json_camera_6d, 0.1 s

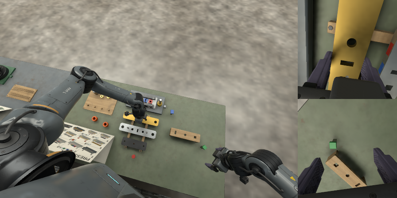R 355 324 655, 0 36 93, -69 67 -26, 94. L -61 149 914, 0 36 93, -23 91 -35, 56. Base. Camera 940, 0 -36 -93
{"right": {"position": [0.355, 0.324, 0.655], "rotation": [0.720, 0.648, -0.248, -0.694, 0.672, -0.258], "gripper": 0.094}, "left": {"position": [-0.061, 0.149, 0.914], "rotation": [0.972, 0.218, -0.086, -0.235, 0.905, -0.354], "gripper": 0.056}, "base": [0.000, 0.000, 0.000]}

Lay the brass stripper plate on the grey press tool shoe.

{"right": {"position": [0.355, 0.324, 0.655], "rotation": [0.720, 0.648, -0.248, -0.694, 0.672, -0.258], "gripper": 0.094}, "left": {"position": [-0.060, 0.136, 0.889], "rotation": [0.972, 0.218, -0.085, -0.234, 0.905, -0.354], "gripper": 0.046}, "base": [0.000, 0.000, 0.000]}
